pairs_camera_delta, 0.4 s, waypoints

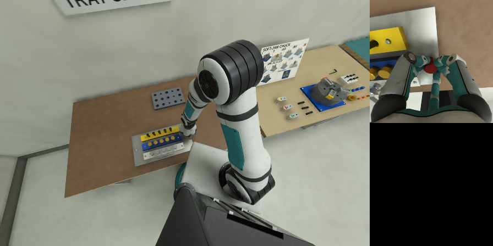R 20 73 874, -1 40 91, 70 65 -28, 24, tips 0 -18 145, 16 0 143, 14 13 145, 0 23 144, -16 -15 145. Base. Head 18 66. Camera 875, 0 -41 -91

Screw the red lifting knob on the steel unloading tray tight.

position x=+0 y=+5 z=-4 rotation rx=-0.5 ry=+0.3 rz=-0.1 grip=+1 thumb thumb_x=+0 thumb_y=-1 thumb_z=+0 index index_x=+0 index_y=+0 index_z=+1 middle middle_x=+0 middle_y=+1 middle_z=+0 ring ring_x=-1 ring_y=+0 ring_z=+0 little little_x=-1 little_y=-1 little_z=+0 | base forward=+0 left=+0 turn_left=+0.0 | head pan=-0.6 tilt=-0.2
